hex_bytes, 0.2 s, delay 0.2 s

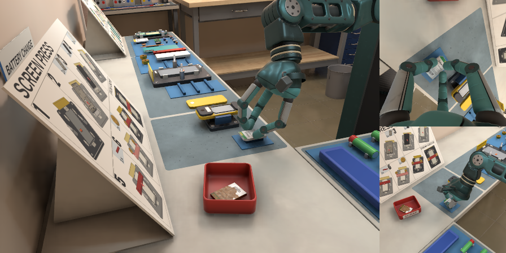R 118 328 567, -49 86 -13, -64 -25 73, 20, tips 0 -21 152, 9 5 147, -20 12 153. Camera 364, -2 49 87, 100 5 0

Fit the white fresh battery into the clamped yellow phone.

84989773D800800800F23800800800800800800800800800
